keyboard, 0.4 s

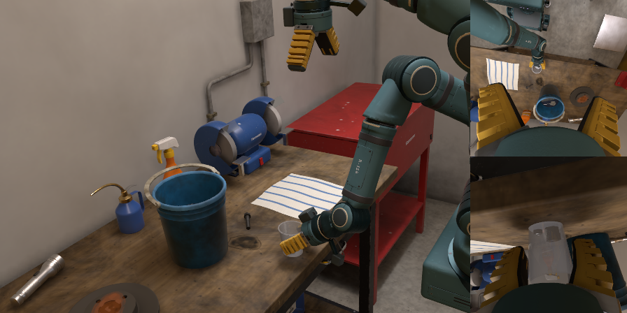R 80 713 1009, -63 59 50, -62 0 -78, 60. L 131 222 890, 0 100 0, -62 0 -79, 87. Camera 758, -4 41 91, 99 11 0

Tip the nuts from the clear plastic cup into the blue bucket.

R> a12 r56 w5 i2 q3 l1 x14
